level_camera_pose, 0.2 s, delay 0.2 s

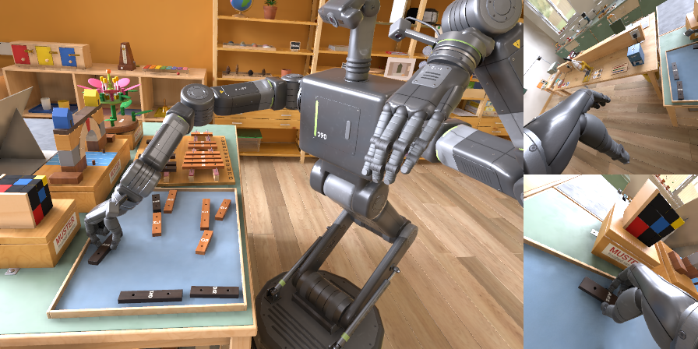R -361 565 697, 0 100 0, -99 0 12, 11, tips 15 28 124, 15 66 126, 7 43 74, -10 40 66, -21 39 59. L 206 184 450, 0 100 0, 76 0 65, 96, tips 15 12 123, 21 -106 124, 4 -106 125, -13 -107 122, -28 -104 102. Base. Camera 586, 3 44 90, 100 -7 0
R410641424500600500401500512011t500500500i500500500m500500500r500500500l500500500 L551546363500600500576500565096t500500500i500500500m500500500r500500500l500500500 B500500500

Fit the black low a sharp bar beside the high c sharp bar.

R410641424500600500401500512000t500504499i501494499m500500497r500500497l500500497 L551546362
